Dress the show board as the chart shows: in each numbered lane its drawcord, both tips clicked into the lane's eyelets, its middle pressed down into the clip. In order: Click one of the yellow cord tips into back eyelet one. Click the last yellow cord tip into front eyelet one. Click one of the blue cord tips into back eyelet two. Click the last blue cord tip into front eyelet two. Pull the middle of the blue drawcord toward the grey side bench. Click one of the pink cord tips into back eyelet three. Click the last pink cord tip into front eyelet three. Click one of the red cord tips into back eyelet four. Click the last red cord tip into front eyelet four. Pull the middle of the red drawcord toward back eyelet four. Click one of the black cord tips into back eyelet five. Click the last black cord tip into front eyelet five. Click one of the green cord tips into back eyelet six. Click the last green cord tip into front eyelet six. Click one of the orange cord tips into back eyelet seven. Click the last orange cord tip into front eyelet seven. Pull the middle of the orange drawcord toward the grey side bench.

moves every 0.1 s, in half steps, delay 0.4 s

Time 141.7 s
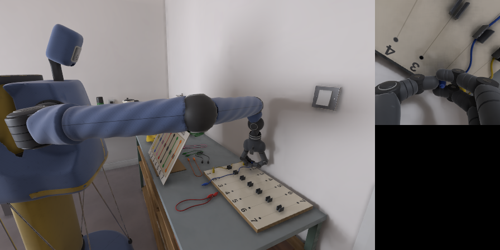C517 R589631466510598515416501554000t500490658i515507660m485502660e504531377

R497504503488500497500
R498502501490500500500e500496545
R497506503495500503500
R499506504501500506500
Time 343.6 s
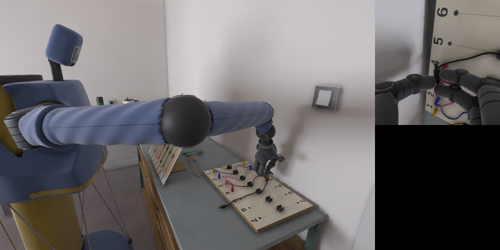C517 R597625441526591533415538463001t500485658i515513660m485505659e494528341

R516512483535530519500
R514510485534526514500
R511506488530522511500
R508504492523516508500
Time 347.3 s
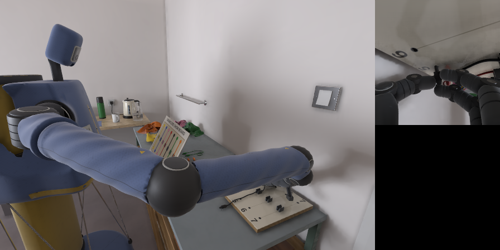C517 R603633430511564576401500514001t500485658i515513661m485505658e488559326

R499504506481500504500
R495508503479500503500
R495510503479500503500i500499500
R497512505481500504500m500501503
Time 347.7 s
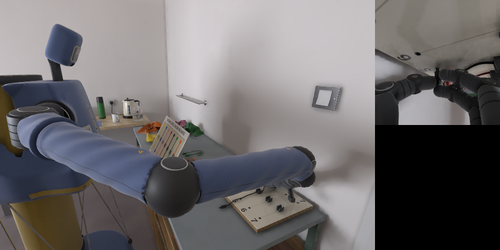C517 R603633427510566575401500514000t500486657i515511660m485504657e488558326

R497516503485500503500
R497520503487500501500t500502499
R495522503491500502500
R493524503
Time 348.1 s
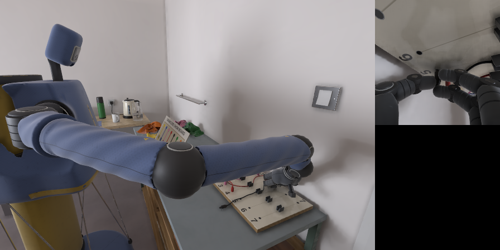C517 R604634428509575565401500514000t500486658i515510659m485503656e491551331

hold
hold
R494512499
R494504499
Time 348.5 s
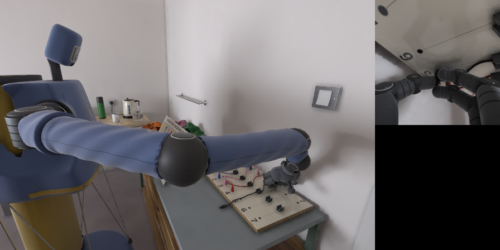C517 R604634428509580559401501514000t500485658i515510659m485502655e493548335

R497502497
R497504495
R497510497
R496516499i500499500m500502503
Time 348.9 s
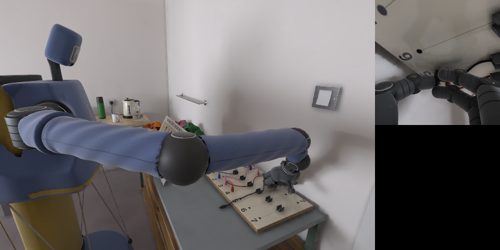C517 R603634428509580559401501513000t500485659i515510659m485501654e493548335

R496522501
R496524501
R495518503t500503499m500502504
R495516505
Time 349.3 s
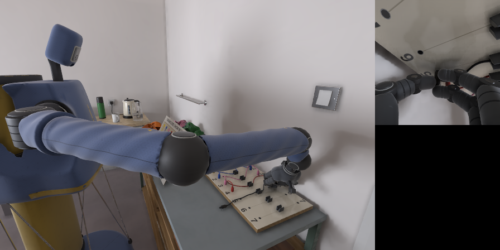C517 R604634427508580559401500514000t500486658i515510659m485502656e493548335

hold
hold
R495512503t500502499i500501500m500504505
R495506503t500498499i500506500m500511505
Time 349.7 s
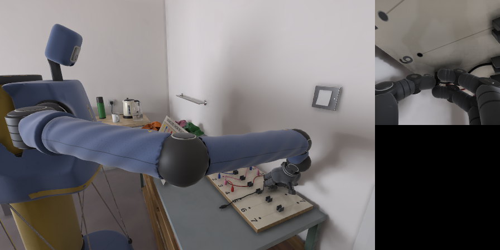C517 R604635427509580559401501514000t500485659i515509659m485501655e493548335

R495502503t500494500i500511501m500515505
R495494503t500492500i500511501m500515505
R495478503m500519506e505484505
R495458503m500517504
R495428503m500507501
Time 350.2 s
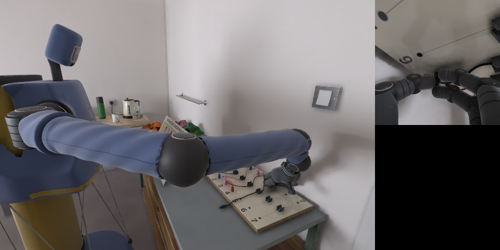C517 R604635427508581559401500514001t500484658i515512659m485503655e493548335

R490412500498502500500m500501500
R477396494494510501500
R456394487487518503500m500498500
R424414474480532508500
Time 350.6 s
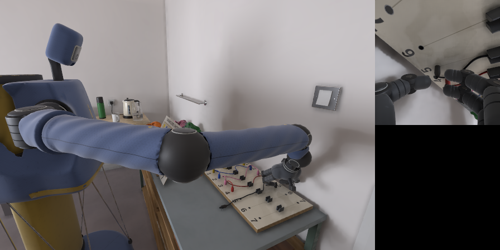C517 R603630427508581558401500514022t500477658i515521660m485523660e493545335

R399442466475542510500
R384470460472550514500e460464443
R380490459469554517500
R380506459471554520500
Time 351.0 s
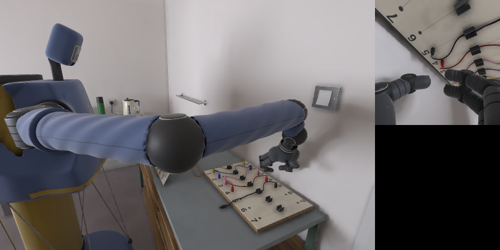C517 R597609425513584552403501524022t500477658i515521660m485522660e489535328

R384516460474552523500e487458493
R388524461477550525500e488428505
R394524460479548526500e490416516
R406530465482544524500e493428519
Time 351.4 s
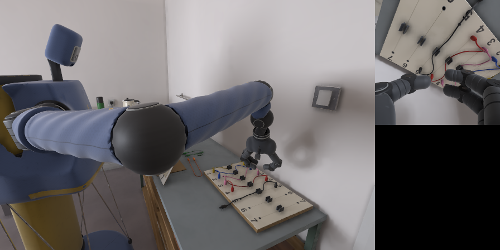C517 R574604416521594528418500558022t500477658i515521660m485521660e480527315

R421536471486538523500e497442522
R440548477489528520500e501456523
R455558483492520515500e503468521
R473554492496512509500e506486516
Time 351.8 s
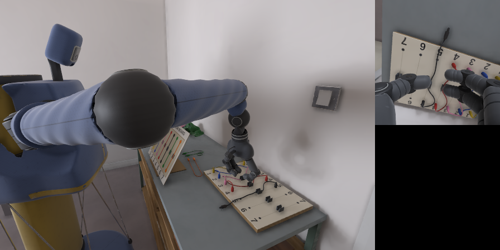C517 R551610406512599508444500583022t500477658i515521660m485521660e476515313

R486540497
R494524501500502502500
hold
R498498501
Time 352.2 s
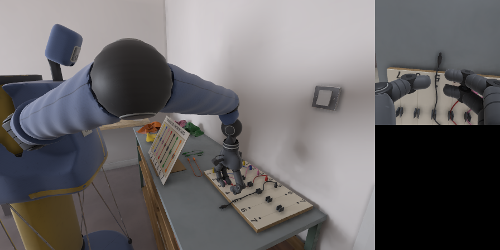C517 R539620401502600500461501592022t500477658i515521660m485521660e475504316

hold
hold
R498508501500502500500
R495524503500504500500
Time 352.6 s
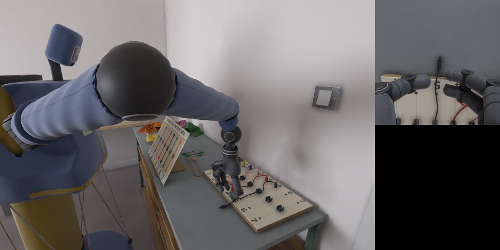C517 R539625401500600500463500593022t500477658i515521660m485521660e476505317

R495542503500506500500
R495554505500508500500
R493556503500506500500e513530505
R495548503500504500500
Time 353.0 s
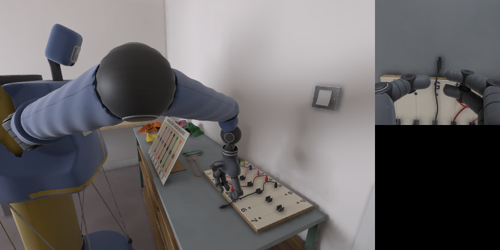C517 R538627401500600500463500593022t500477658i515521660m485521660e476506317

R495534503
R496524501
R498514500500500498500
hold
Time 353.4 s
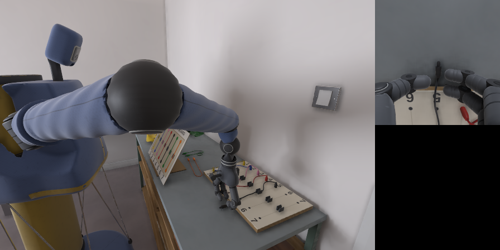C517 R538638401500600500468500595022t500477658i515521660m485521660e479511318

hold
hold
Rt500505500i500495500m500495500
hold
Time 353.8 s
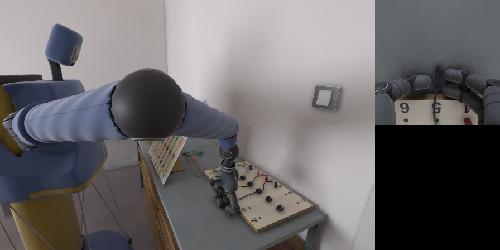C517 R537643401500600500468500595022t500477658i515521660m485521660e480515318

Ri500495500m500495500
Rt500503500i500495500m500495500
Rt500503500i500495500m500495500
Rt500503500i500495500m500495500
Rt500504500i500495500m500495500
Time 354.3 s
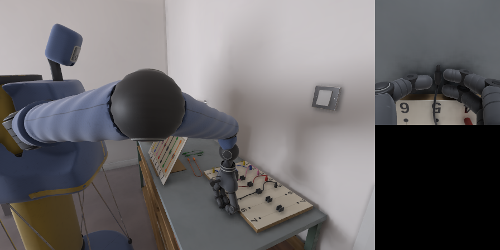C517 R537643401500600500468500595015t500480659i515518660m485518660e480515318

Rt500499500i500500499m500495500
Rm500494499
Rm500494499
Rm500494499
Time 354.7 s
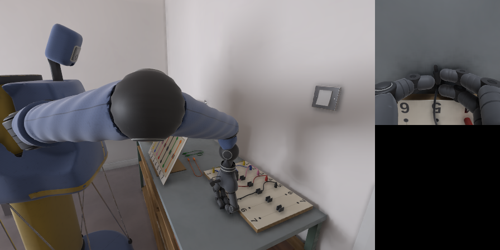C517 R537643401500600500468500595006t500484659i515513661m485512660e480515318

Rt500503499i500499500m500499499
Rt500504499i500498500m500500499
Rm500500499
R498494501t500503499i500497499
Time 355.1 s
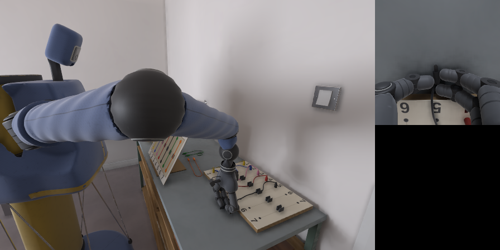C517 R537643401500600500468500595005t500482659i515513660m485507660e480515318

R498488501m500498499
R498480501t500503499
R498474501
R498468501
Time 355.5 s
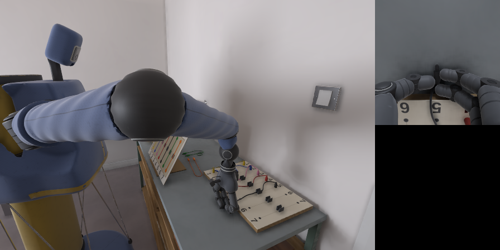C517 R537643401500600500468500595003t500484659i515513660m485507660e480515318

R500460502i500497499m500498499
R500456502
R497462503e495480503
R496476501
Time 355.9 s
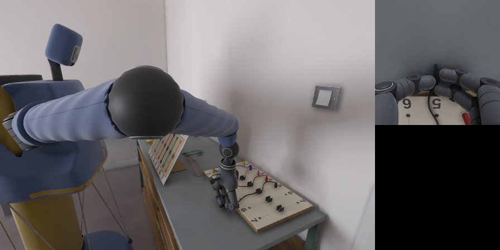C517 R537640401500600500468500595001t500485659i515512660m485506660e479513318

R498486501
hold
hold
hold
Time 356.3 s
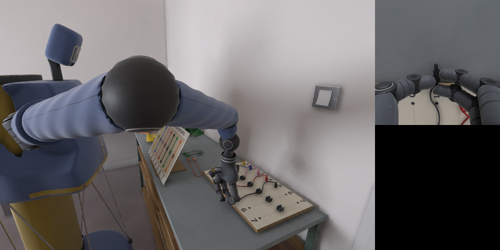C517 R537632401500600500468500595001t500485659i515512660m485506660e477509317

hold
R498494508500492498500
R497490514501482494500
R495484519504470493500
R494480523505460489500
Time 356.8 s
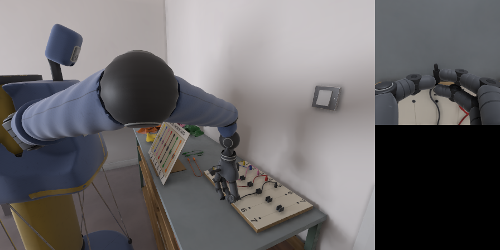C517 R537631401500600500468500595001t500485659i515512660m485506660e477508317

R495476532507450487500
R497476536511444486500e483496477
R503482540516440485500e480504471
R509488539518440484500e478516462
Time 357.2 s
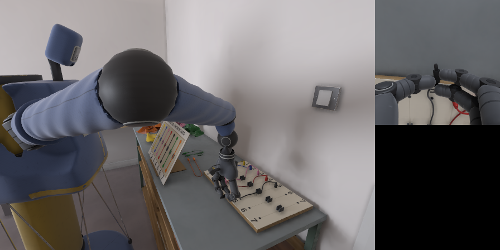C517 R537630403503600502457500590001t500485659i515512660m485505660e476507317

R514494538522442485500e479526460
R517498539526442488500
R517498539527442490500
R520500538527444490500
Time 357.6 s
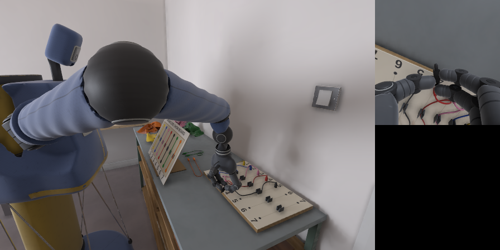C517 R537626411510599512425500567001t500485659i515512660m485505660e473506313

R521502524528448494500
R523506506530450497500e497534485
R524510485531452501500
R527514472530454503500
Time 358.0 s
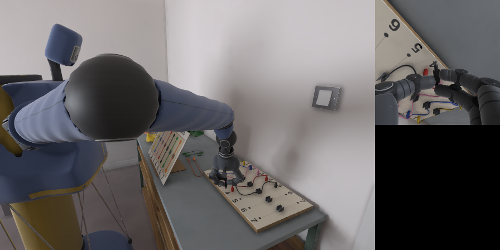C517 R541625419509594532404500529001t500485659i515512660m485505660e471511307

R526516467528458505500
R523514471524464504500
R517508479516472504500
R509504488510482502500
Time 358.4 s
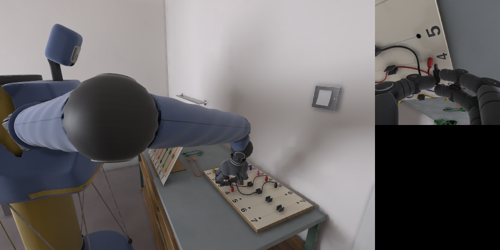C517 R545626422496586551400500492001t500485659i515512660m485505660e471517305

R503500497506492501500
hold
hold
hold
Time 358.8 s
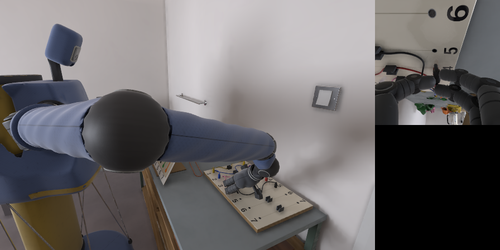C517 R550630416478576561406500466001t500485659i515512660m485505660e475521308

hold
R498500500503500503500
R499502498509500504500
R497506495513500505500
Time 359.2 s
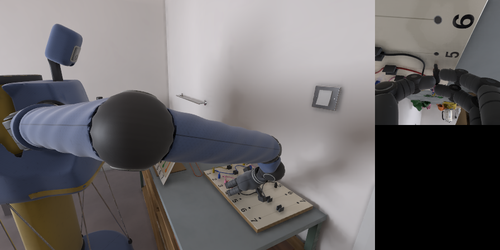C517 R551630415475574562407500462001t500485659i515512660m485505660e475522309

R497506495513500505500
R499506494512500503500
R501508494510500502500
R502508492508500502500
R501506494
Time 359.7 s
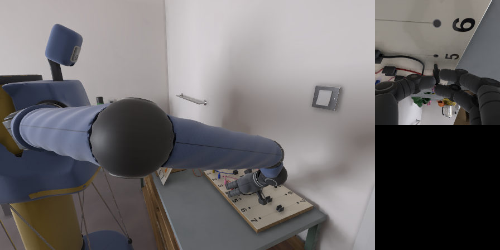C517 R551631414473570566407500462001t500485659i515512660m485505660e475525308

R501504496
hold
hold
hold
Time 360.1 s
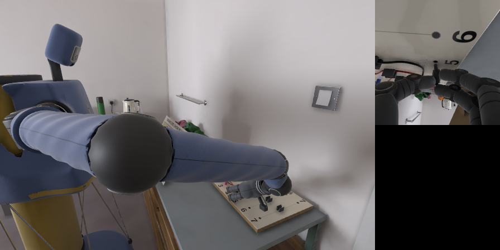C517 R551633413471564571407500462001t500485659i515512660m485505660e475530307

hold
hold
R500498498
R503498495
